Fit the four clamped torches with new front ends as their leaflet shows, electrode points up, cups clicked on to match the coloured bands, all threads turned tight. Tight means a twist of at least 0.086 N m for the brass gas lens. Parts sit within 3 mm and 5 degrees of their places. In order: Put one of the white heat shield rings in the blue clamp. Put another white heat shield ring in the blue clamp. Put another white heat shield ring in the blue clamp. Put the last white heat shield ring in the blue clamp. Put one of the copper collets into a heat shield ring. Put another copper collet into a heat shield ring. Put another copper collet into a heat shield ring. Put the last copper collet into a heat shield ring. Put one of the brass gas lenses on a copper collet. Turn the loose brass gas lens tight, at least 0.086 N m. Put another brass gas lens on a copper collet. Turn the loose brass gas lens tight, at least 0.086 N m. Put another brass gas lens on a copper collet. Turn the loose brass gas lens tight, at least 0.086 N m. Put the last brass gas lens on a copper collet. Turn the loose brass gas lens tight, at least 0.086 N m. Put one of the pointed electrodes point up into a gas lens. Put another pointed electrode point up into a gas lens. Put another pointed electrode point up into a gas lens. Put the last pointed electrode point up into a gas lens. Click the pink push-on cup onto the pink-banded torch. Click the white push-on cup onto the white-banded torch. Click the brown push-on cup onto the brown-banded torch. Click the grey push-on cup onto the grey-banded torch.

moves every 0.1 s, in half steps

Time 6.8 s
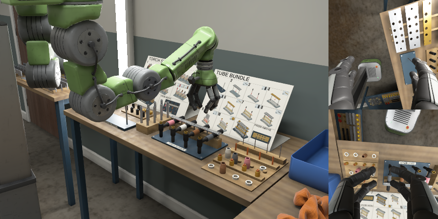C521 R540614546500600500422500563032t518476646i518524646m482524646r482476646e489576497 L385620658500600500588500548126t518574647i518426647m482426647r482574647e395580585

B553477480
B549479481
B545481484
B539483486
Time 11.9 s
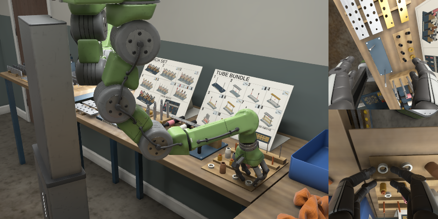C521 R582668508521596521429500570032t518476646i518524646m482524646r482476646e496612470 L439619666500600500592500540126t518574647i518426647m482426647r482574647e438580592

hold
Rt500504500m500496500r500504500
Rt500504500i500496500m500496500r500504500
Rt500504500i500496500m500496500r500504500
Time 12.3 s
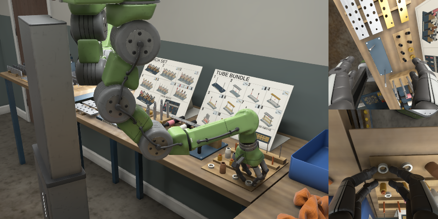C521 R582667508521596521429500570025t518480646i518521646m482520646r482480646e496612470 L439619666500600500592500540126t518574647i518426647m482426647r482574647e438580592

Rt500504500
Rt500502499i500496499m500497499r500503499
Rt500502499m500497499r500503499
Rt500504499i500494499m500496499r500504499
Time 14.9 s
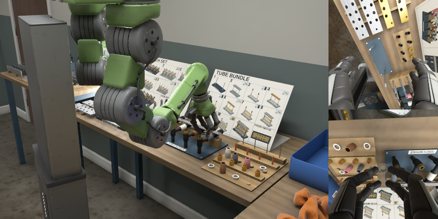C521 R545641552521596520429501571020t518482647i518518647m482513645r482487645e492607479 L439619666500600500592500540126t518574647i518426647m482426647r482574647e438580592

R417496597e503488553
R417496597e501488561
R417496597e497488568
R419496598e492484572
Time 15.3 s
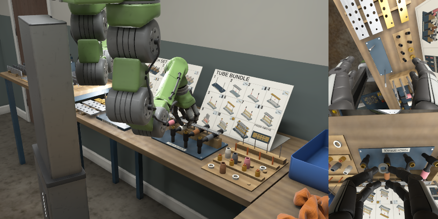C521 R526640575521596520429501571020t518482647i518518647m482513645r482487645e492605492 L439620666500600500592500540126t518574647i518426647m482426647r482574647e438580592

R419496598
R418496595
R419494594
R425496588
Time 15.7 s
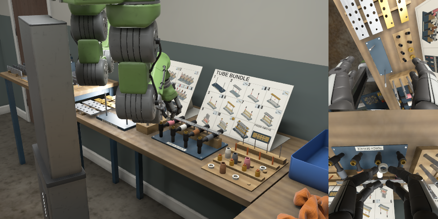C521 R509640595521596520429501571020t518482647i518518647m482513645r482487645e489600508 L439620666500600500592500540126t518574647i518426647m482426647r482574647e438580592

R445506565
R469516537
R487516513
R495508504
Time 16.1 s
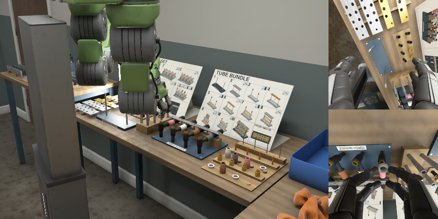C521 R501642605521596520429500571020t518482647i518518647m482513645r482487645e486597516 L439620666500600500592500540126t518574647i518426647m482426647r482574647e438580592

hold
hold
hold
hold
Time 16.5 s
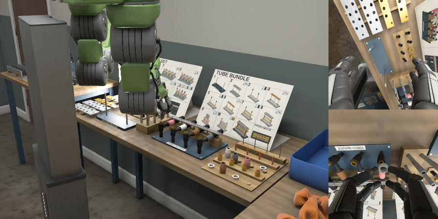C521 R501643605521596521429500570020t518482647i518518647m482513645r482487645e486597516 L439619666500600500592500540126t518574647i518426647m482426647r482574647e438580592

hold
hold
hold
hold
R502506497
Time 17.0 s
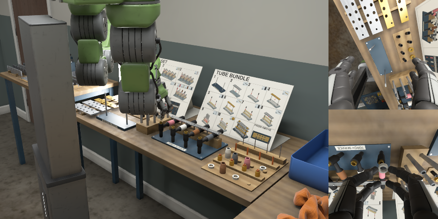C521 R501643605521596521429500570020t518482647i518518647m482513645r482487645e486597516 L439619666500600500592500540126t518574647i518426647m482426647r482574647e438580592

R503514495
R504518493
R506516494
R504516493
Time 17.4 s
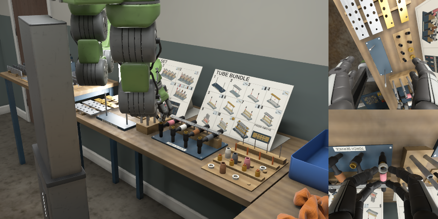C521 R502647605521596521429500570020t518482647i518518647m482513645r482487645e486599515 L439620666500600500592500540126t518574647i518426647m482426647r482574647e438580592

R500514496
R499512497
R499508497
R499506497
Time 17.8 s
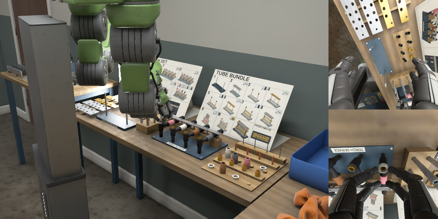C521 R502649604521596521429500570020t518482647i518518647m482513645r482487645e487600515 L439620666500600500592500540126t518574647i518426647m482426647r482574647e438580592

hold
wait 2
Rt500502499i500497499
Rt500499500i500499500
Ri500501500m500501500r500499500
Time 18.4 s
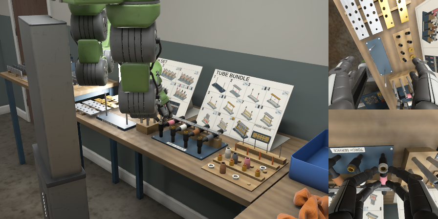C521 R502650604521596521429500570021t518481647i518519647m482513645r482487645e487600514 L439619666500600500592500540126t518574647i518426647m482426647r482574647e438580592

Rt500499500i500502500m500502500r500498500
Rt500498500i500503500m500503500r500497500
Rt500497500i500503500m500504500r500496500
Rt500496500i500504500m500508501r500492501
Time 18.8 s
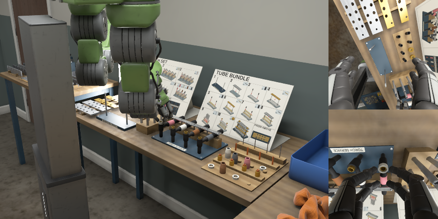C521 R502650604521596521429500570026t518479647i518521647m482515645r482485645e487600514 L439620666500600500592500540126t518574647i518426647m482426647r482574647e438580592

Rm500508501r500492501
Rr500494501
hold
Rm500502501
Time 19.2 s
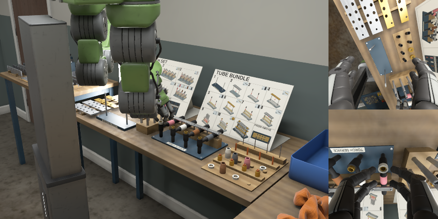C521 R502650604521596521429500570032t518476647i518524647m482523646r482477646e487600514 L439620666500600500592500540126t518574647i518426647m482426647r482574647e438580592

hold
R500484496
R501460494r500499500
R510446483500492500500
R525448461500482500500
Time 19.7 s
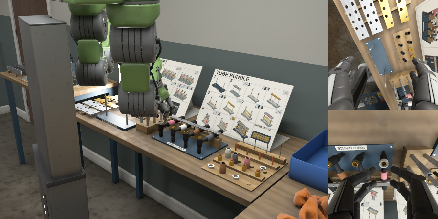C521 R503643603520595522428500569032t518476647i518524647m482524647r482477646e487599514 L439620666500600500592500540126t518574647i518426647m482426647r482574647e438580592

R543466435500466500500
R559488412500450500500
R570504397498440499500
R574510391498438499500
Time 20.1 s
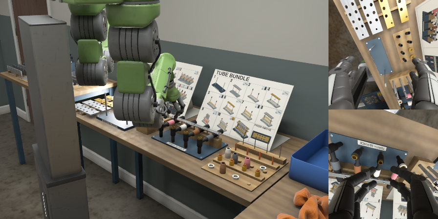C521 R512639591514595527412499548032t518476647i518524647m482524647r482476646e491603499 L439620666500600500592500540126t518574647i518426647m482426647r482574647e438580592

R575510389498438499500
R574510391500438500500e508502423 Le501502503
R574510391500438500500
R574512388498438499500
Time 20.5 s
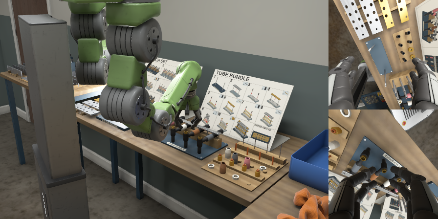C521 R529641566500595530400499500032t518476647i518524647m482524647r482476646e493605482 L439619666500600500592500540126t518574647i518426647m482426647r482574647e438580592

R570512390498436499500
R567510395498432499500
R560520407498440499500
R550540423498460499500
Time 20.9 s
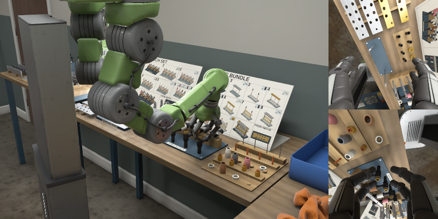C521 R541643547488595528408500461032t518476647i518524647m482524647r482476646e496602477 L439619666500600500592500540126t518574647i518426647m482426647r482574647e438580592

R533554445498482499500
R517554471498494499500
R505540487
R501524494
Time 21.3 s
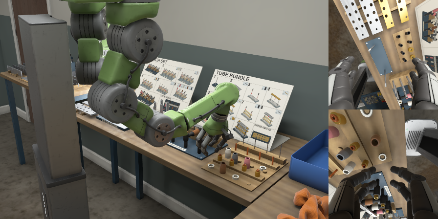C521 R547653538484595526414500449032t518476647i518524647m482524647r482476646e496604475 L439619666500600500592500540126t518574647i518426647m482426647r482574647e438580592

R499510497
hold
hold
hold
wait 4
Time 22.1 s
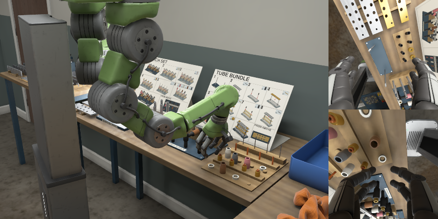C521 R547656538485596525414500449032t518476647i518524647m482524647r482476646e496605475 L439619666500600500592500540126t518574647i518426647m482426647r482574647e438580592

R501518498e500518500
R501536498e500522500
R501546498
R501542498
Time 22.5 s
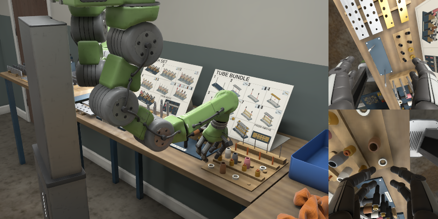C521 R547662538485596525414500449032t518476647i518524647m482524647r482476646e496608475 L439619666500600500592500540126t518574647i518426647m482426647r482574647e438581592

R498538499
R498528499
R498514496
R499504497
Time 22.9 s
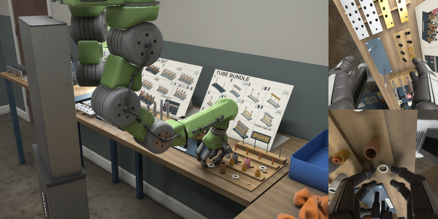C521 R547667538485596525414500449032t518476647i518524647m482524647r482476646e496609475 L439619666500600500592500540126t518574647i518426647m482426647r482574647e438581592

hold
L499498497
Rt500503500i500497500m500497500r500502500
Rt500505500i500495500m500494500r500504500
R499500497t500505500
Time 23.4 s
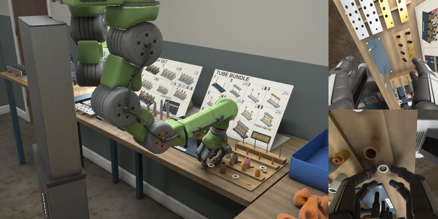C521 R547667538485596525414500449026t518480647i518522647m482520647r482479646e496609475 L439619666500600500592500540126t518574647i518426647m482426647r482574647e438581592

Rt500505500i500495500m500494500r500504500
Ri500495500r500504500
Rt500501500i500499500m500498499r500501500
Rt500504498i500495498m500495498r500504499
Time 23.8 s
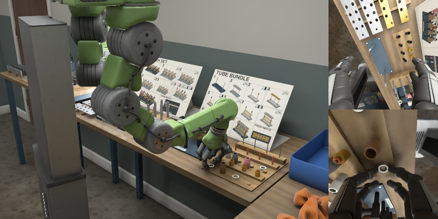C521 R547667538485596525414500449021t518482647i518519647m482516646r482482646e496609475 L439619666500600500592500540126t518574647i518426647m482426647r482574647e438581592

Rr500503499
Rt500505499i500495499m500496499r500504499
Rt500504499i500495499
hold
hold
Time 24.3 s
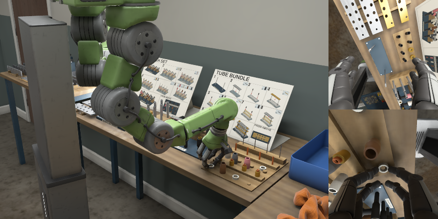C521 R547667538485596525414500449020t518483646i518519646m482511645r482486645e496609475 L439619666500600500592500540126t518574647i518426647m482426647r482574647e438581592

R499482497
R499462497
R499448497
R499446497
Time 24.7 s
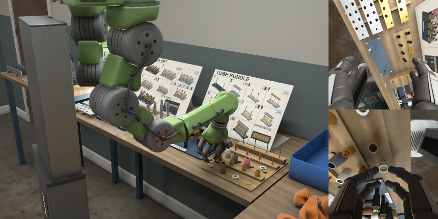C521 R547660538485596525414500449020t518483646i518519647m482511645r482486645e496608475 L439619666500600500592500540126t518574647i518426647m482426647r482574647e438581592

R498444499
R496442502
R490438513
R483438525502502501500
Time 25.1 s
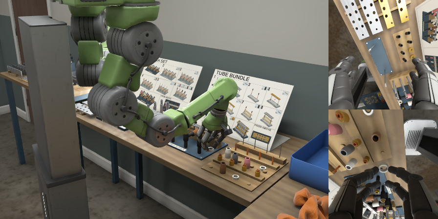C521 R546648540485596525414500450020t518483646i518519647m482511645r482486645e496604476 L439619666500600500592500540126t518574647i518426647m482426647r482574647e438581592

R472448544502518501500
R461462563500536500500
R448478581500548500500
R442488594500552500500
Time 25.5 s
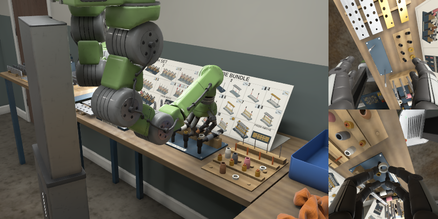C521 R537641554493596528404500473020t518483646i518519647m482511645r482486645e496605479 L439619666500600500592500540126t518574647i518426647m482426647r482574647e438581592

R436494599502552501500
R435496601502550501500
R435496601502550501500
R436494599502550501500
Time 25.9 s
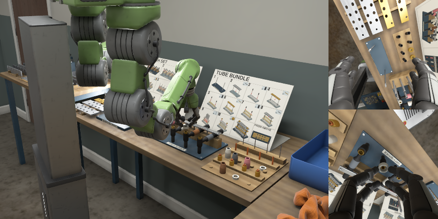C521 R525640576503596529400500509020t518483646i518519647m482511645r482486645e495606489 L439619666500600500592500540126t518574647i518426647m482426647r482574647e438581592

R440494593503550499500
R447496582503548499500
R461506558502532501500
R479516532502516501500
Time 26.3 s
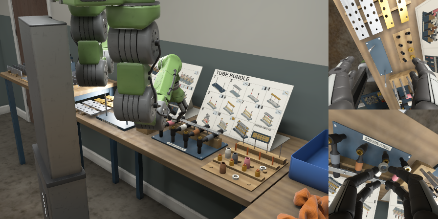C521 R515641591511596527407500536020t518483646i518519647m482511645r482486645e493604501 L439620666500600500592500540126t518574647i518426647m482426647r482574647e438581592

R491516511
R496508502
hold
hold
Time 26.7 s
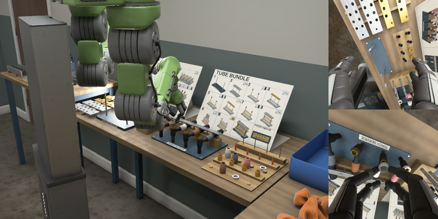C521 R515643592511596527407500537020t518483646i518519647m482511645r482486645e492605502 L439619666500600500592500540126t518574647i518426647m482426647r482574647e438581592

hold
hold
hold
hold
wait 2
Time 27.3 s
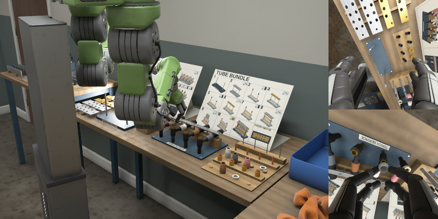C521 R515643592511596527407500537020t518483646i518519647m482511645r482486645e492605502 L439619666500600500592500540126t518574647i518426647m482426647r482574647e438581592

R499514497
R499528497
R499528497
R501516498
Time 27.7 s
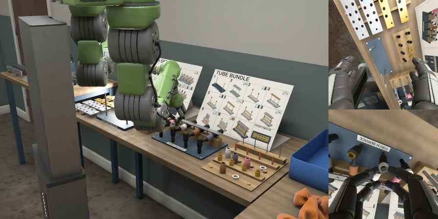C521 R515647592511596527407500537020t518483646i518519647m482511645r482486645e492606502 L439619666500600500592500540126t518574647i518426647m482426647r482574647e438581592

R499510497
R500510496
hold
R499502497
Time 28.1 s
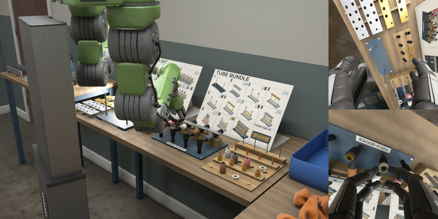C521 R515649592511596527407500537020t518483646i518519647m482511645r482486645e492607501 L439619666500600500592500540126t518574647i518426647m482426647r482574647e438581592

hold
hold
Rt500502500
Rt500501500i500498500
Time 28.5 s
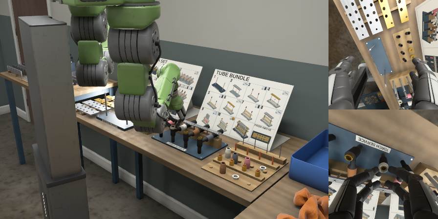C521 R515649592511596527407500537020t518483647i518519647m482511645r482486645e492607501 L439620666500600500592500540126t518574647i518426647m482426647r482574647e438581592

Rt500499500i500501500m500501500r500499500
Ri500502500m500502500r500498500
Rt500498500i500502500m500503500r500497500
Rt500497500i500503500m500503500r500497500
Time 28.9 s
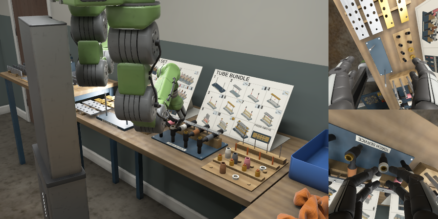C521 R515649592511596527407500537023t518482647i518521647m482513645r482484645e492607501 L439619666500600500592500540126t518574647i518426647m482426647r482574647e438581592

Rt500495500i500505500m500508501r500494501
Ri500503500m500509501r500494501
Rt500497500r500495501
Rm500505501r500497501
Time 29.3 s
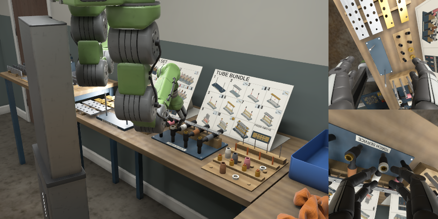C521 R515649592511596527407500537032t518477647i518524647m482521646r482478646e492607501 L439619666500600500592500540126t518574647i518426647m482426647r482574647e438581592

hold
hold
R499494497r500499500
R500474496
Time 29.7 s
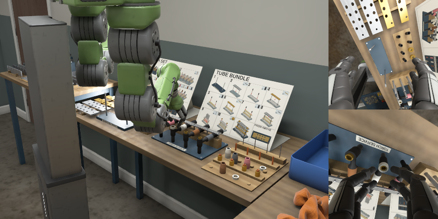C521 R515649592511596527407500537032t518476647i518524647m482523647r482477647e492607501 L439619666500600500592500540126t518574647i518426647m482426647r482574647e438581592

R505454491
R519446472501510503500e505482491 Le501502503
R538454448499522502500
R556474426500544500500
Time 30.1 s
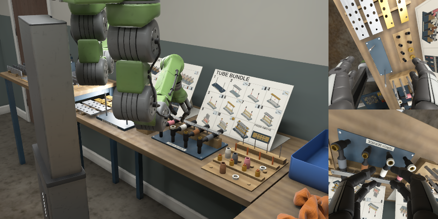C521 R520639585513596526411499546032t518476647i518524647m482523647r482476647e493604499 L439619666500600500592500540126t518574647i518426647m482426647r482574647e438581592

R568496408500564500500
R578506395500574500500
R584508389498576499500
R584510385498574499500
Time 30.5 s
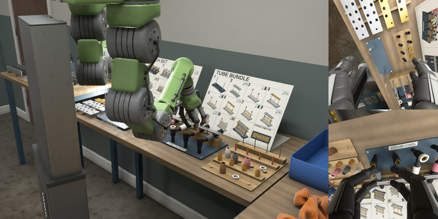C521 R534640567523596519440499580032t518476647i518524647m482524647r482476647e493608488 L439619666500600500592500540126t518574647i518426647m482426647r482574647e438581592

R584510385498572499500
R584510382498572499500
R584508382498574499500
R582510381498574499500
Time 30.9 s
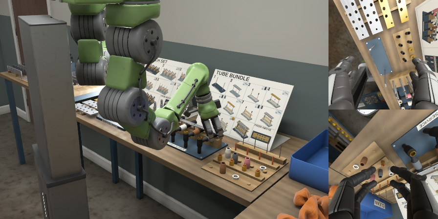C521 R554642541529596504492498600032t518476647i518524647m482524647r482476647e494610480 L439619666500600500592500540126t518574647i518426647m482426647r482574647e438581592

R580510385498574499500
R569510395497578501500
R560510407497578501500
R551528421498556499500
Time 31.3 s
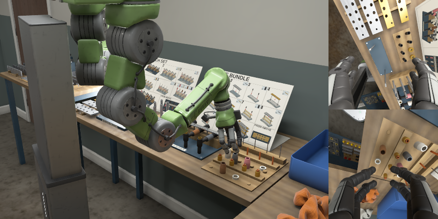C521 R568644520526596488543499590032t518476647i518524647m482524647r482476647e497610478 L439619666500600500592500540126t518574647i518426647m482426647r482574647e438581592

R543546435498528499500
R526554460
R511548481
R501532494
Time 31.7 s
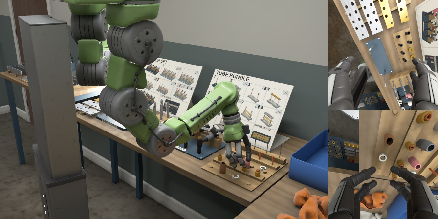C521 R572654513525596486549500587032t518476647i518524647m482524647r482476647e498613477 L439619666500600500592500540126t518574647i518426647m482426647r482574647e438581592

R499514497
R499504497
hold
hold
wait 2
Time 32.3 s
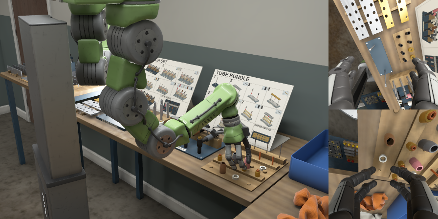C521 R572656513525596486549500587032t518476647i518524647m482524647r482476647e497614476 L439619666500600500592500540126t518574647i518426647m482426647r482574647e438581592

hold
hold
R498518499
R498538499
R499546497
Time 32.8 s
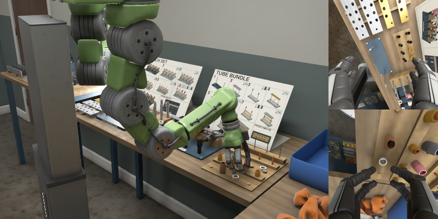C521 R572661513525596486549500587032t518476647i518524647m482524647r482476647e497615476 L439619666500600500592500540126t518574647i518426647m482426647r482574647e438581592

R499542497501500498500
R499536497
R499528497
R499514497
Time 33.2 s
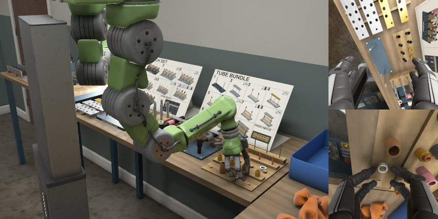C521 R573667513526596486549500587032t518476647i518524647m482524647r482476647e496617475 L439619666500600500592500540126t518574647i518426647m482426647r482574647e438581592

R499504497
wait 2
Rt500505500i500495500m500495500r500505500
hold
Rt500506500i500495500m500495500r500505500
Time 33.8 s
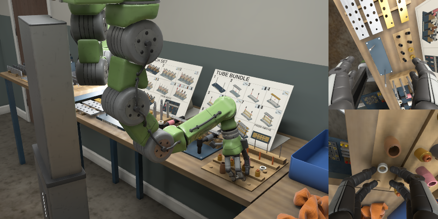C521 R573667513526596486549499587026t518479647i518521647m482520647r482479647e496617475 L439619666500600500592500540126t518574647i518426647m482426647r482574647e438581592

Rt500505500i500495500m500496500r500505500
Rt500504499i500495499m500495499r500505499
Rt500504498i500494498m500495498r500505498
Rt500505498i500493498m500495498r500505498
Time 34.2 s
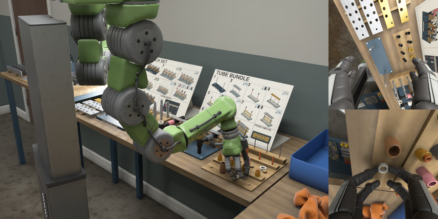C521 R573667513526596486549499587020t518482647i518519647m482515646r482485646e496617475 L439619666500600500592500540126t518574647i518426647m482426647r482574647e438581592

hold
Rt500504499i500494499m500498500
hold
hold
R499480497
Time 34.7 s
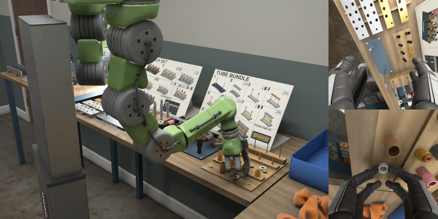C521 R573667513526596486549499587020t518483646i518518647m482512645r482488645e496617475 L439619666500600500592500540126t518574647i518426647m482426647r482574647e438581592

R499460497
R499446497
R498444499
R497440501
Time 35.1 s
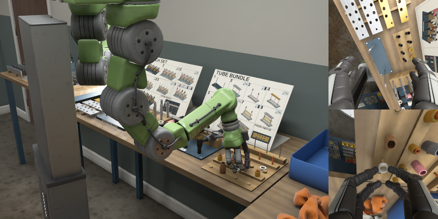C521 R572658513526596486549499587019t518483646i518518647m482512645r482488645e496615476 L439619666500600500592500540126t518574647i518426647m482426647r482574647e438581592

R495436504
R485434517
R474436536500498500500
R457452561500478500500
